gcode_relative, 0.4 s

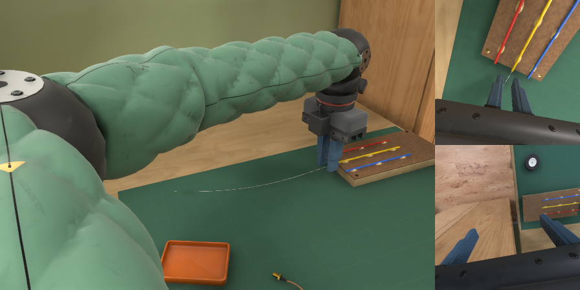R 752 -426 1017, 0 0 -100, 0 100 0, 110. L 823 -126 813, 0 1 -100, -99 -13 0, 16. Camera 381 264 1202, 80 -30 -52, -38 -92 -6

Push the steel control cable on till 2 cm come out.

T1 G91 G1 X-0.5 Y0.4 Z0.6
T2 G91 G1 X13.6 Y82.7 Z-6.1 A-0.2 B-0.3 C-12.7 S39.3
